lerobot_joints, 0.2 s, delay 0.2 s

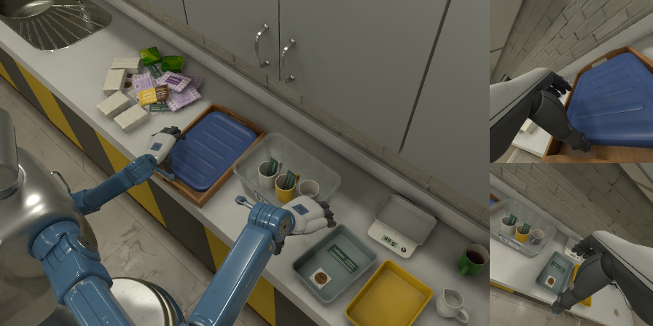R joints 23 108 -15 114 95 -56 22, 598 -582 376, 0 0 -100, 100 0 0, 136, tips 21 -15 175, 30 148 177, 6 149 178, -18 150 173, -40 147 146. L joints 6 4 -37 127 132 95 -131, 618 111 78, 36 20 -91, -79 -46 -42, 136, tips 21 17 174, 30 -142 178, 6 -143 178, -18 -144 173, -39 -142 149. Torso joints 449. Camera 114 -1012 1612, 35 47 -81, 74 -67 -7
{"right_j1.pos": 23.1, "right_j2.pos": 107.7, "right_j3.pos": -15.2, "right_j4.pos": 113.8, "right_j5.pos": 95.3, "right_j6.pos": -56.4, "right_j7.pos": 22.1, "right_grip.pos": 100, "right_thumb_x.pos": 21.2, "right_thumb_y.pos": -15.5, "right_thumb_z.pos": 175.3, "right_index_x.pos": 29.9, "right_index_y.pos": 148.5, "right_index_z.pos": 177.0, "right_middle_x.pos": 5.6, "right_middle_y.pos": 149.2, "right_middle_z.pos": 177.9, "right_ring_x.pos": -17.8, "right_ring_y.pos": 149.7, "right_ring_z.pos": 172.7, "right_little_x.pos": -39.9, "right_little_y.pos": 147.0, "right_little_z.pos": 145.9, "left_j1.pos": 6.5, "left_j2.pos": 3.9, "left_j3.pos": -37.3, "left_j4.pos": 126.6, "left_j5.pos": 131.7, "left_j6.pos": 95.2, "left_j7.pos": -131.2, "left_grip.pos": 100, "left_thumb_x.pos": 21.4, "left_thumb_y.pos": 17.5, "left_thumb_z.pos": 174.3, "left_index_x.pos": 29.9, "left_index_y.pos": -141.8, "left_index_z.pos": 178.0, "left_middle_x.pos": 5.7, "left_middle_y.pos": -143.3, "left_middle_z.pos": 177.6, "left_ring_x.pos": -17.9, "left_ring_y.pos": -143.6, "left_ring_z.pos": 173.0, "left_little_x.pos": -39.5, "left_little_y.pos": -142.0, "left_little_z.pos": 148.6, "t1.pos": 449.4}

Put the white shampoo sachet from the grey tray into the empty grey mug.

{"right_j1.pos": 23.1, "right_j2.pos": 107.8, "right_j3.pos": -15.3, "right_j4.pos": 113.8, "right_j5.pos": 95.4, "right_j6.pos": -56.4, "right_j7.pos": 22.0, "right_grip.pos": 100, "right_thumb_x.pos": 21.2, "right_thumb_y.pos": -15.5, "right_thumb_z.pos": 175.3, "right_index_x.pos": 30.0, "right_index_y.pos": 148.4, "right_index_z.pos": 177.0, "right_middle_x.pos": 5.6, "right_middle_y.pos": 149.1, "right_middle_z.pos": 178.0, "right_ring_x.pos": -17.8, "right_ring_y.pos": 149.7, "right_ring_z.pos": 172.7, "right_little_x.pos": -39.9, "right_little_y.pos": 147.0, "right_little_z.pos": 145.9, "left_j1.pos": 6.7, "left_j2.pos": 1.6, "left_j3.pos": -33.0, "left_j4.pos": 126.9, "left_j5.pos": 138.8, "left_j6.pos": 99.2, "left_j7.pos": -134.7, "left_grip.pos": 96, "left_thumb_x.pos": 21.4, "left_thumb_y.pos": 9.3, "left_thumb_z.pos": 176.6, "left_index_x.pos": 29.8, "left_index_y.pos": -141.6, "left_index_z.pos": 178.0, "left_middle_x.pos": 5.8, "left_middle_y.pos": -143.2, "left_middle_z.pos": 177.6, "left_ring_x.pos": -17.9, "left_ring_y.pos": -142.9, "left_ring_z.pos": 173.0, "left_little_x.pos": -39.6, "left_little_y.pos": -143.4, "left_little_z.pos": 148.1, "t1.pos": 449.4}
